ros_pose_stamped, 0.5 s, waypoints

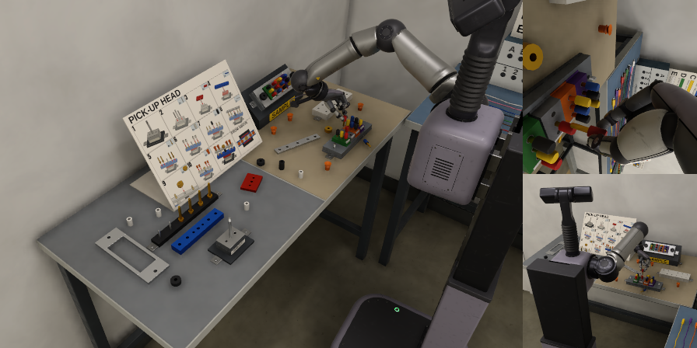R 423 -248 949, -68 6 -73, -10 -100 0, 1, tips 14 29 105, 14 50 106, 6 37 57, -8 35 50. Base. Camera -48 1016 1833, 40 -64 -65, -85 -53 0
pose: {position: {x: 0.4231, y: -0.2481, z: 0.9488}, orientation: {x: -0.930, y: 0.046, z: 0.365, w: 0.016}}
gripper: {position: 0.0014}
thumb: {thumb_x: 0.0135, thumb_y: 0.0291, thumb_z: 0.1048}
index: {index_x: 0.0138, index_y: 0.0496, index_z: 0.1057}
middle: {middle_x: 0.0057, middle_y: 0.0366, middle_z: 0.0571}
ring: {ring_x: -0.0084, ring_y: 0.0349, ring_z: 0.0505}
base: {forward: 0.0000, left: 0.0000, turn_left: 0.000}

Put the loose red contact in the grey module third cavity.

pose: {position: {x: 0.4258, y: -0.2483, z: 0.9268}, orientation: {x: -0.923, y: 0.039, z: 0.382, w: 0.015}}
gripper: {position: 0.0000}
thumb: {thumb_x: 0.0141, thumb_y: 0.0339, thumb_z: 0.1036}
index: {index_x: 0.0144, index_y: 0.0448, index_z: 0.1044}
middle: {middle_x: 0.0057, middle_y: 0.0366, middle_z: 0.0567}
ring: {ring_x: -0.0084, ring_y: 0.0347, ring_z: 0.0498}
base: {forward: -0.0001, left: -0.0001, turn_left: 0.000}
